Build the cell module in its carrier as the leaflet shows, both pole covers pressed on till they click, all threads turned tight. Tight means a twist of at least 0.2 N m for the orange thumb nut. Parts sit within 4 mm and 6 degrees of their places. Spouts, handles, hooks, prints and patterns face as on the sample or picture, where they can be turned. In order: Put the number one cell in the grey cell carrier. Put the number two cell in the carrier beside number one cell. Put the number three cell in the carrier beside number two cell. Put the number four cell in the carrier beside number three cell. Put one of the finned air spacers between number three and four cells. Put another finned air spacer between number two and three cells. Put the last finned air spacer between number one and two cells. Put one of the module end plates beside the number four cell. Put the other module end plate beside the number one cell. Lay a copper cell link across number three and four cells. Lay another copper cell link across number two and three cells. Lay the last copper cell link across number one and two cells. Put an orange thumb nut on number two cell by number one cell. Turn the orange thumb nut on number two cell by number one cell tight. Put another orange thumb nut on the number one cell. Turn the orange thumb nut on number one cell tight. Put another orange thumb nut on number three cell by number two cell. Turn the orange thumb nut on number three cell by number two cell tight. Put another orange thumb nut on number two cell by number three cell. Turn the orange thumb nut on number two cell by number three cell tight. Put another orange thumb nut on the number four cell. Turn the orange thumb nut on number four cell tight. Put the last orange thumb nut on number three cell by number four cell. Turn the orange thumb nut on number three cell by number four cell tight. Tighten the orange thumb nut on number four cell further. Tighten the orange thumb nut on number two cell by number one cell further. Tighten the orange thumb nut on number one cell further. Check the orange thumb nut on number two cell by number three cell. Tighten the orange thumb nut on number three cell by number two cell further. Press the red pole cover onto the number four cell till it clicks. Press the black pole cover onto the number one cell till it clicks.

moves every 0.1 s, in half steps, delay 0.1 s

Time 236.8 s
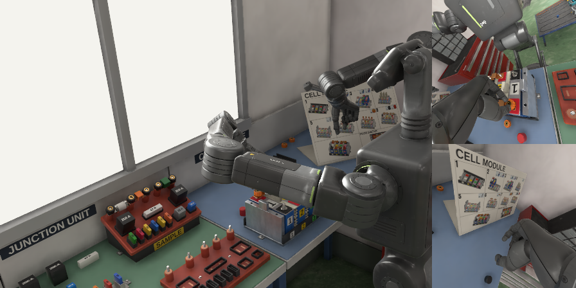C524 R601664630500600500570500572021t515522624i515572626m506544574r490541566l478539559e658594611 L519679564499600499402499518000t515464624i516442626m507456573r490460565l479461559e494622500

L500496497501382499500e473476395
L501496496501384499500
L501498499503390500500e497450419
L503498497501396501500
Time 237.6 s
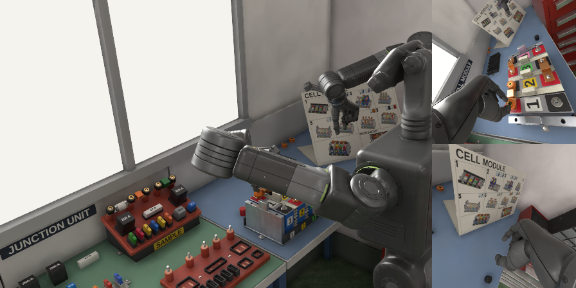C524 R601664629500600500570500572021t515522624i515572626m506544574r490541566l478539559e658594611 L518679564500600500466500406001t515465624i516442626m507457574r490460566l478461559e492603472

L501496499500444500500e573398541
L503498497500452500500e550440529
L501498496500456500500e521480513
L500498497500456500500e494508503
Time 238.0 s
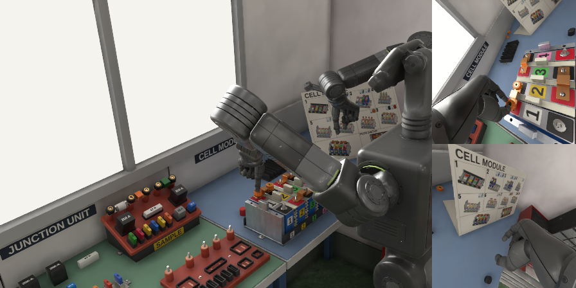C524 R601664630500600500570500572021t515522624i515572626m506544574r490541566l478539559e658594611 L519679564500600499502499400001t515465624i516442626m507457574r490460566l478461559e504584478

L499498499500454500500e480524498
L499498499500440500500e471540506
L500500500500416500500e467556527
L500496500501394501500e482548556
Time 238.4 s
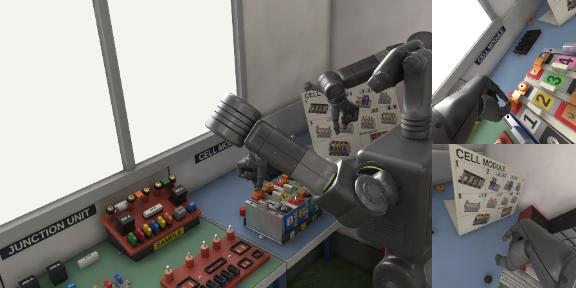C524 R601664629500600500570500572021t515522624i515572626m506544574r490541566l478539559e658594611 L519679564500600499538499407001t515465624i516442626m507457574r490460566l478461559e502588479

L501498499501384501500
L501498499500382500500e542494600
L503500500500382500500
L501498499500380500500
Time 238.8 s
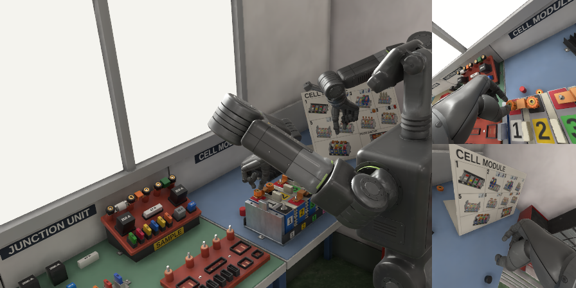C524 R601664630500600500570500572021t515522624i515572626m506544574r490541566l478539559e658594611 L518679564501600500592500462001t515465624i516442626m507457574r490460566l478461559e502593493

L503498497500380500500e533530583
L501500496499380499500
L500502494499380499500e529532564
L500500497497402500500
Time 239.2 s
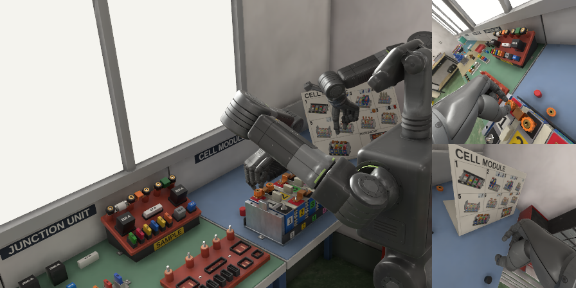C524 R601664630500600500570500572021t515522624i515572626m506544574r490541566l478539559e658594611 L519679564500600501591499542001t515465624i516442626m507457574r490460566l478461559e509597509

L503496497499446501500
L501498496500484500500
hold
hold
